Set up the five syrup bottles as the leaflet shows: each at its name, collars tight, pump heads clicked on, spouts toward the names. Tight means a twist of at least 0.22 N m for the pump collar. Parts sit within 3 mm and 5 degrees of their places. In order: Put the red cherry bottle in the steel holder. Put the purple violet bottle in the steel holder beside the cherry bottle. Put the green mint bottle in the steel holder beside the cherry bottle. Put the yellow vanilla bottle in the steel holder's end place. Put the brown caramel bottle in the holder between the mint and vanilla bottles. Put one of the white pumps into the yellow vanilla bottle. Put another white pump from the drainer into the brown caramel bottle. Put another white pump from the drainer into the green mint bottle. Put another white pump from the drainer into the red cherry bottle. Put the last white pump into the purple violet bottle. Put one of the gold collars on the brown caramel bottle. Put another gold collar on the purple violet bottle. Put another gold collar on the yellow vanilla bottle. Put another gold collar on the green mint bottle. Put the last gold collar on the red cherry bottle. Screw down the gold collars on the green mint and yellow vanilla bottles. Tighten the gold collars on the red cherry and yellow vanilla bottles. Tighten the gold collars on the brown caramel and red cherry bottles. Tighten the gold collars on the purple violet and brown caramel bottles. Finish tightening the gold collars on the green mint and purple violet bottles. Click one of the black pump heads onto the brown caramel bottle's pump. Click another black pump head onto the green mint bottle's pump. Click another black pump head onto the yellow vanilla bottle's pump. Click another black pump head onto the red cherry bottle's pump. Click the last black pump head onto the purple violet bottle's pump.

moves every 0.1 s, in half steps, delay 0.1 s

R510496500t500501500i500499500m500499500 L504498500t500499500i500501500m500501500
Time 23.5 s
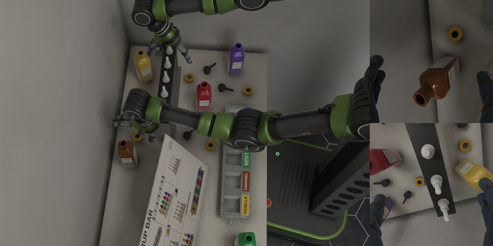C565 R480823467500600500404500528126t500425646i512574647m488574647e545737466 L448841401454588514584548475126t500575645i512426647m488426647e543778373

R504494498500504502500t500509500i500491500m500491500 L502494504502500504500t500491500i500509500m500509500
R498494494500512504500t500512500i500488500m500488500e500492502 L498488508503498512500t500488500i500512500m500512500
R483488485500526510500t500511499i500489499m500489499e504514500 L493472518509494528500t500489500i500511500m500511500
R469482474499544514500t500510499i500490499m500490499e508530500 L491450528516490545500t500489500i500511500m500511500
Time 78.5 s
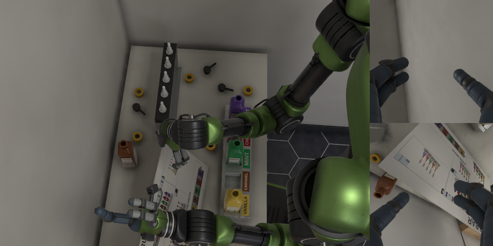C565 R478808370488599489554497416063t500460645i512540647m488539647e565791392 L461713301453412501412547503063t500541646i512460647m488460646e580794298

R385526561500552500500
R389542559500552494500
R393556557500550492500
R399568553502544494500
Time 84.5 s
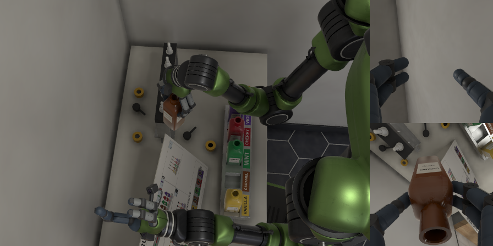C565 R492784394490599489578501438049t500467644i512533647m488533646e568793400 L461713302453412501412547503063t500541646i512460647m488460646e580794298

R595584438498450498500
R593586436498454498500
R595584434498460498500
R601576435498466498500
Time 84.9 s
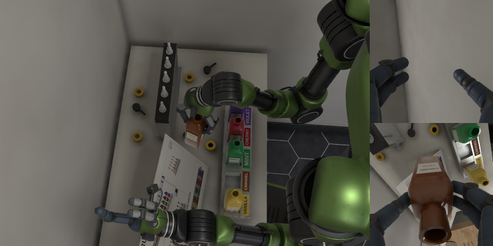C565 R507799384495599487592500462049t500467644i512533647m488533646e592796404 L461713302453412501412547503063t500541646i512460647m488460646e580794298

R605570433498468498500
R609562435498470496500
R607560439498468496500
R597572446498472496500
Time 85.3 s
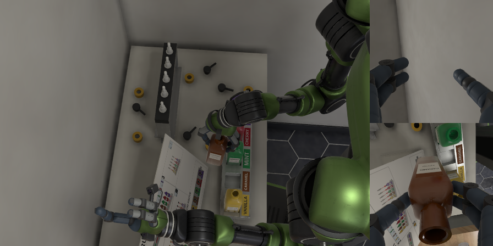C565 R525811373499599486598498479049t500467644i512533647m488533646e610794414 L462713301453412501412547503063t500541646i512460647m488460646e580794298

R578594457498476498500
R557610471498482498500
R535618482
R521604489498494498500
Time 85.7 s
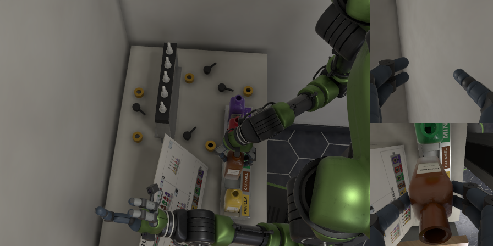C565 R536828367502599486600497491049t500467644i512533647m488533646e618790425 L462713302453412501412547503063t500541646i512460647m488460646e580794298

R508580494
R504548498
hold
R502504500
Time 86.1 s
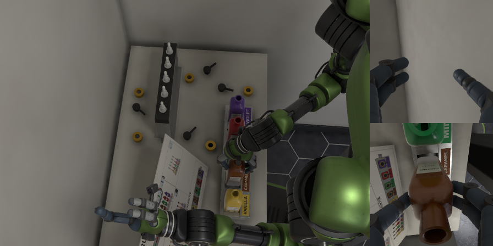C565 R537839366503599486600496492049t500467644i512533647m488533646e620789427 L461713302453412501412547503063t500541646i512460647m488460646e580794298

hold
hold
R502502500
R502510500
R502520500
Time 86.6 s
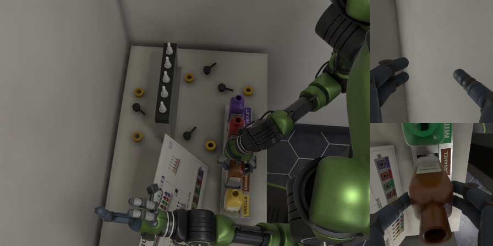C565 R537840366503599486600496492049t500467644i512533647m488533646e620789427 L462713302453412501412547503063t500541646i512460647m488460646e580794298

R500524500
R500526500
R500528498
R500530498502500500500
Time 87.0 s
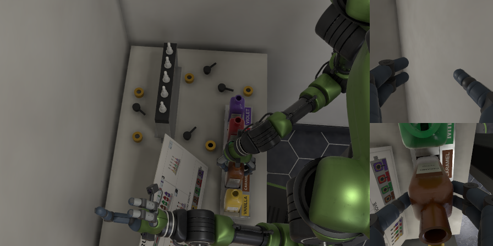C565 R537845366503599486600496492049t500467644i512533647m488533646e620789427 L462713302453412501412547503063t500541646i512460647m488460646e580794298

R500530498
R500528498
R502524498
R502516500
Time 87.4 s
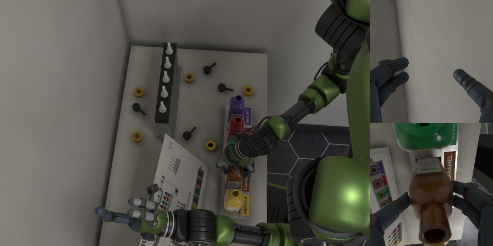C565 R537851366503599486600496492049t500467644i512533647m488533646e619790426 L462713302453412501412547503063t500541646i512460647m488460646e580794298

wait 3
R502500500t500520495i500483496m500483496
Rt500507499i500494499m500494499
Rt500499500i500501500m500501500
Rt500498500i500502500m500502500
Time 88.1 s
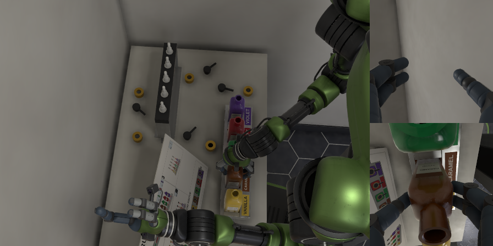C565 R537852366503599486600496492053t500464645i512535647m488534647e619789426 L462713301453412501412547503063t500541646i512460647m488460646e580794298

Rt500497500i500503500m500503500
Rt500497500i500504500m500504500
Rt500495500i500505500m500505500
Rt500497500i500503500m500503500
Rt500498501
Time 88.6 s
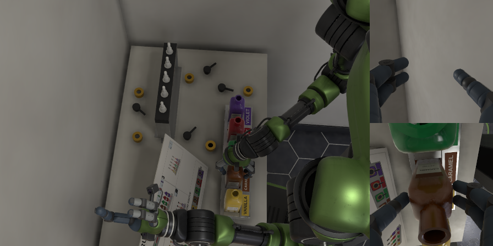C565 R537852366503599486600496492062t500459645i512539647m488539646e619789426 L462713302453412501412547503063t500541646i512460647m488460646e580794298

hold
R502498500
R502488500
R502472500
R500444498
R500418500
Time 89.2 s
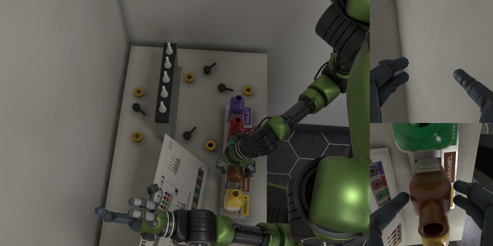C565 R537848366503599486600496492062t500459646i512539647m488539646e619789427 L462713302453412501412547503063t500541646i512460647m488460646e580794298

R494396502
R488388505500502500500
R473400513500508498500
R457422520500514498500
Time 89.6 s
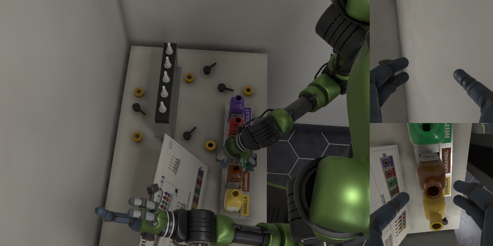C565 R535831367503599486600496491062t500459646i512539647m488539646e618790424 L462713302453412501412547503063t500541646i512460647m488460646e580794298

R431444531500524498500
R410460538500530500500
R400478540502532500500
R404496536502530502500
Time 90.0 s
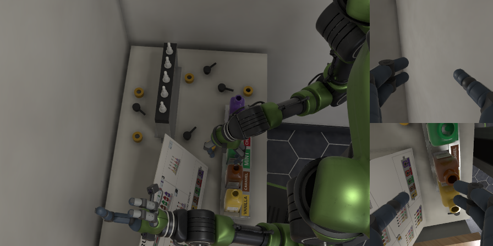C565 R522823372502599485597495476062t500459646i512539647m488539646e611794414 L462713301453412501412547503063t500541646i512460647m488460646e580794298

R427512525502522502500
R455518516502514502500
R480516507
hold
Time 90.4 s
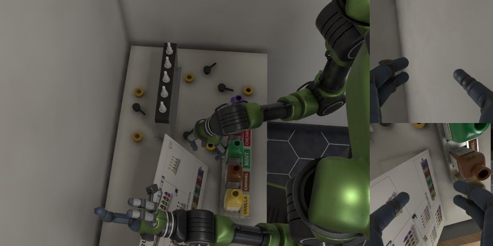C565 R511826376500599486594495466062t500459646i512539647m488539646e604795409 L461713301453412501412547503063t500541646i512460647m488460646e580794298

hold
hold
hold
hold
B497498500
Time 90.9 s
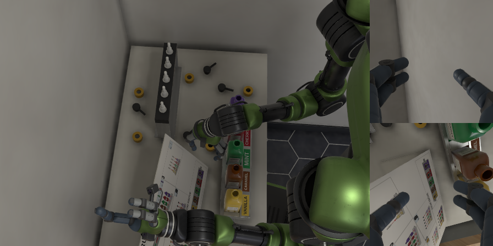C565 R511826376499599486594496466062t500459646i512539647m488539646e604795409 L461713301453412501412547503063t500541646i512460647m488460646e580794298

B489491500
B477481500
B466471500
B457465500
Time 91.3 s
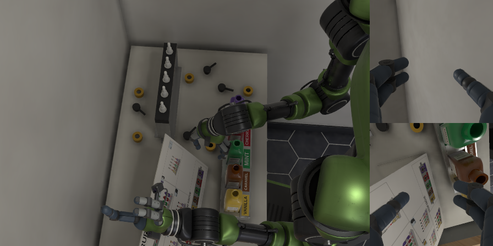C565 R519826379500599487594496466062t500459646i512539647m488539646e614795414 L469714304453412501412547503063t500541646i512460647m488460646e590794302

B453461500
B453462500
B458465500
B466472500
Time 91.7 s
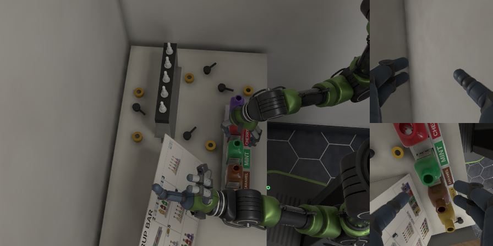C565 R545825390499599486594497466062t500459646i512539647m488539646e636795423 L496712316454411502411546503063t500541646i512460647m488460646e612794311

B478481500
B490491500
hold
hold
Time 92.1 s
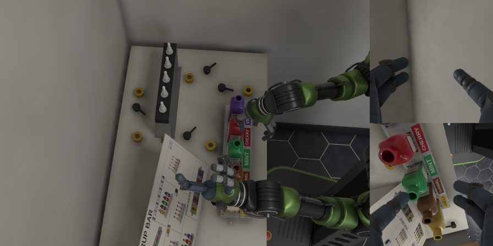C565 R551826393499599486594496466062t500459646i512539647m488539646e643795426 L502713319453412501412547503063t500541646i512460647m488460646e619794315

hold
hold
hold
hold
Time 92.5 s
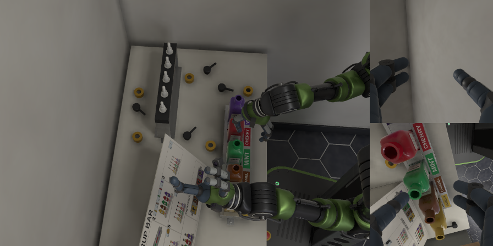C565 R550826392499599486594496466062t500459646i512539647m488539646e643795426 L500713318453412501412547503063t500541646i512460647m488460646e619794314

hold
hold
hold
hold
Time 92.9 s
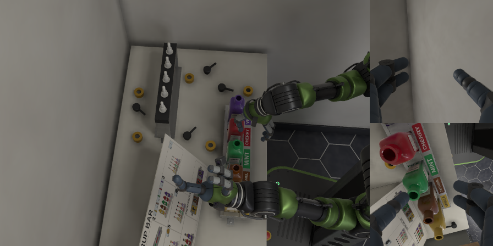C565 R550826392499599486594496466062t500459646i512539647m488539646e643795426 L501713318453412501412547503063t500541646i512460647m488460646e619794314

hold
hold
R496490504500502500500
R482482509502504502500
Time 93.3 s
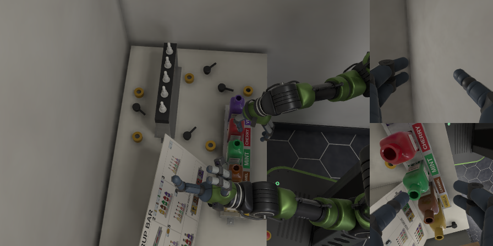C565 R550826392499599486594496466062t500459646i512539647m488539646e643795426 L501713318453412501412547503063t500541646i512460647m488460646e619794314

R453472520504512504500
R427470531508520508500
R400472540513528515500
R386476545517530519500
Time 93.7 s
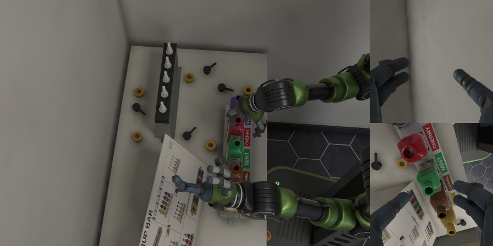C565 R539821397494599490590501457062t500459646i512539647m488539646e635796422 L501713318453412501412547503063t500541646i512460647m488460646e619794314

R376480546521530521500
R372484548521526519500
R372488546519520513500
R370490548516514507500
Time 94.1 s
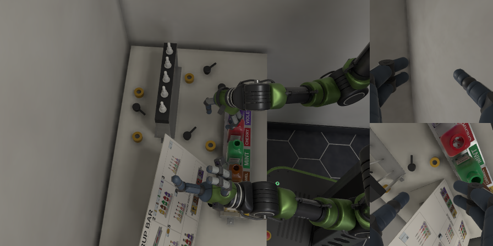C565 R518819405484599503582515444062t500459646i512539647m488539646e619795417 L500713318453412501412547503063t500541646i512460647m488460646e619794314

R368492548510506500500
R368492550504500494500
R368494550499496488500
R370496550497494486500
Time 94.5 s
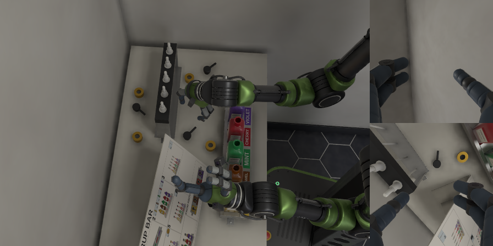C565 R495818413487599507581515443062t500459646i512539647m488539646e598790414 L500713318453412501412547503063t500541646i512460647m488460646e619794314

R380502551495496488500
R396508549494500490500
R426516539
R457520524
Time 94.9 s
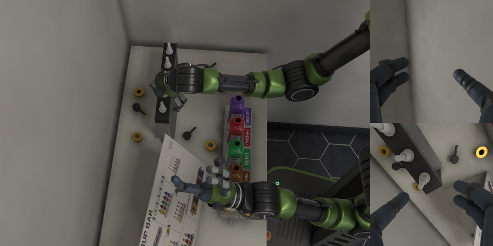C565 R476819421494600504582507444062t500459646i512539647m488539646e579780416 L500713318453412501412547503063t500541646i512460647m488460646e619794314

R481518511
R496510504
hold
hold
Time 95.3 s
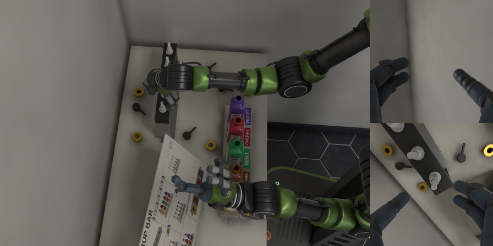C565 R474821422494600504582507444062t500459646i512539647m488539646e577779417 L501713318453412501412547503063t500541646i512460647m488460646e619794314

hold
R502508500t500504500i500496500m500496500
R502520500t500512500i500488500m500488500
R502538500t500512500i500488500m500488500
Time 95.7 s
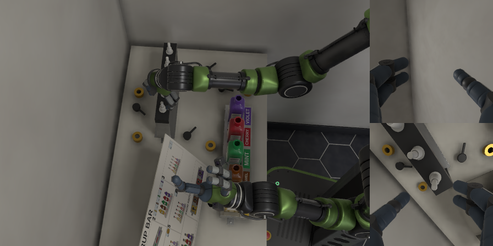C565 R473823422494600504582507444054t500464646i512535647m488535647e577779417 L500713318453412501412547503063t500541646i512460647m488460646e619794314

R502552500t500512500i500488500m500488500
R502562500t500504499i500497499m500497499
R502564500t500512497i500491498m500491498
R502554500t500502500i500499500m500499500
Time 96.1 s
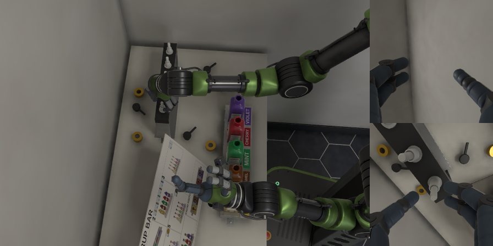C565 R473832422494600504582507444032t500476645i512525646m488524646e577779417 L501713318453412501412547503063t500541646i512460647m488460646e619794314

R504540500t500510497i500492498m500492498
R504522500500500500500t500498501i500500501m500500501
Rt500505499i500496500m500496500
Rt500496502i500502502m500502502
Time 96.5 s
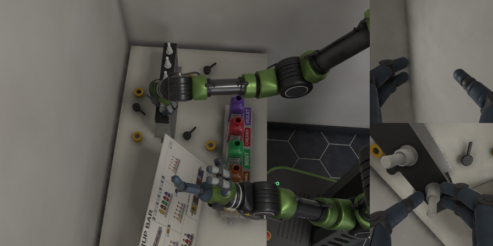C565 R473838422494600504582507444023t500480644i512521646m488521646e578779417 L500713318453412501412547503063t500541646i512460647m488460646e619794314

Ri500501501
hold
Ri500501500m500501500
Rt500505500i500495500m500494500
Rt500505500
